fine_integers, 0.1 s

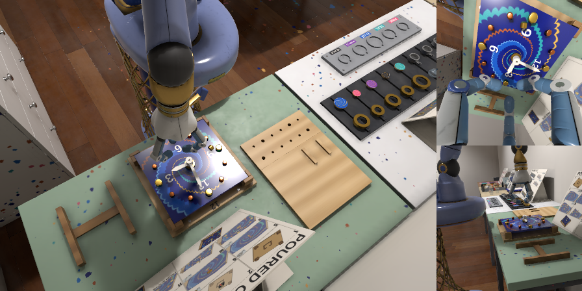R 400 -192 143, 0 -10 -99, 98 -18 2, 28, tips 0 -22 133, 19 11 132, -19 11 133. Base. Camera 721 -294 715, -41 29 -86, 55 83 1
40017,-19160,14319,23465,19602,-960,2830,0,-2203,13294,1948,1112,13226,-1904,1102,13263,0,0,0

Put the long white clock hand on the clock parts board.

40652,-17104,14582,23919,20189,-151,2865,0,-2192,13291,2003,1142,13243,-1870,1049,13282,-3,-3,0
